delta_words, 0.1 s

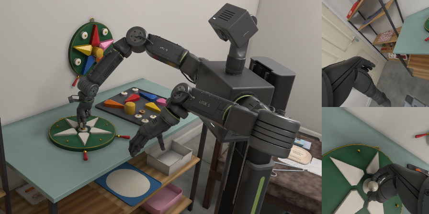R -274 783 1343, 17 94 -30, -45 34 83, 26, tips 13 20 104, 21 59 106, 5 59 106, -8 34 48, -18 34 44. L 18 573 869, 0 100 0, 95 0 30, 81, tips 13 10 103, 18 -89 104, 3 -90 105, -11 -90 102, -24 -88 86. Base. Camera 831, 5 44 90, 99 -10 0

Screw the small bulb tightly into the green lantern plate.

R left 1 near 1 tipnear 1 ccw 30 open 7t500497500i499504500m500503499r500499503l500499504 L right 0 B500500500
